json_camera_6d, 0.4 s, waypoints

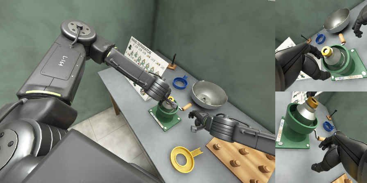R 280 158 562, 0 64 77, 10 -77 63, 52, tips 12 6 105, 20 71 105, 5 72 105, -9 34 55, -18 33 50. L 132 46 569, 0 64 77, -59 63 -52, 46, tips 13 -8 104, 18 -64 105, 5 -70 105, -8 -34 56, -18 -32 50. Base. Head 28 50. Camera 1416, 0 -64 -77
{"right": {"position": [0.280, 0.158, 0.562], "rotation": [-0.995, -0.078, 0.066, 0.102, -0.768, 0.633], "gripper": 0.052, "thumb": [0.012, 0.006, 0.105], "index": [0.020, 0.071, 0.105], "middle": [0.005, 0.072, 0.105], "ring": [-0.009, 0.034, 0.055], "little": [-0.018, 0.033, 0.050]}, "left": {"position": [0.132, 0.046, 0.569], "rotation": [0.810, 0.454, -0.371, -0.586, 0.625, -0.515], "gripper": 0.046, "thumb": [0.013, -0.008, 0.104], "index": [0.018, -0.064, 0.105], "middle": [0.005, -0.070, 0.105], "ring": [-0.008, -0.034, 0.056], "little": [-0.018, -0.032, 0.050]}, "base": [0.000, 0.000, 0.000], "head": [0.486, 0.880]}

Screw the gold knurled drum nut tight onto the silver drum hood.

{"right": {"position": [0.281, 0.158, 0.563], "rotation": [-0.995, -0.078, 0.065, 0.102, -0.767, 0.633], "gripper": 0.053, "thumb": [0.012, 0.007, 0.105], "index": [0.020, 0.072, 0.105], "middle": [0.005, 0.072, 0.105], "ring": [-0.009, 0.034, 0.055], "little": [-0.017, 0.033, 0.049]}, "left": {"position": [0.168, 0.041, 0.572], "rotation": [0.809, 0.455, -0.373, -0.588, 0.624, -0.515], "gripper": 0.052, "thumb": [0.013, -0.009, 0.104], "index": [0.021, -0.075, 0.105], "middle": [0.005, -0.070, 0.105], "ring": [-0.008, -0.034, 0.055], "little": [-0.017, -0.032, 0.050]}, "base": [0.000, 0.000, 0.000], "head": [0.486, 0.880]}
